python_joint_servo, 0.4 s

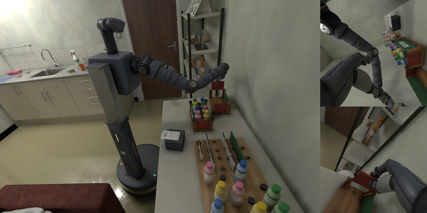R joints 18 56 15 61 76 -69 -48, 520 -629 968, 12 4 -99, 97 23 13, 0, tips 15 42 123, 24 54 126, 7 55 125, -10 43 56, -22 42 51. L joints 74 -13 -95 54 -14 59 11, 387 -332 1074, -4 -96 -28, 98 1 -18, 96, tips 15 12 123, 21 -106 124, 4 -106 125, -13 -107 122, -28 -104 102. Torso joints 773. Base. Camera -756 -765 1572, 73 42 -54, 42 -90 -13
right.servo_j([0.316, 0.971, 0.256, 1.072, 1.327, -1.212, -0.838])
right.gripper.move(0.000)
right.move_thumb(0.015, 0.042, 0.123)
right.move_index(0.024, 0.054, 0.126)
right.move_middle(0.007, 0.055, 0.125)
right.move_ring(-0.010, 0.043, 0.056)
right.move_little(-0.022, 0.042, 0.051)
left.servo_j([1.285, -0.232, -1.657, 0.946, -0.244, 1.029, 0.186])
left.gripper.move(0.096)
left.move_thumb(0.015, 0.012, 0.123)
left.move_index(0.021, -0.106, 0.124)
left.move_middle(0.004, -0.106, 0.125)
left.move_ring(-0.013, -0.107, 0.122)
left.move_little(-0.028, -0.104, 0.102)
torso.move(0.773)
base.move(0.000, 0.000, 0.000)

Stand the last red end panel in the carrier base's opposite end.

right.servo_j([0.316, 0.961, 0.253, 1.058, 1.325, -1.202, -0.854])
right.move_thumb(0.024, 0.085, 0.093)
right.move_index(0.016, 0.023, 0.107)
right.move_middle(0.003, 0.028, 0.106)
right.move_ring(-0.010, 0.044, 0.056)
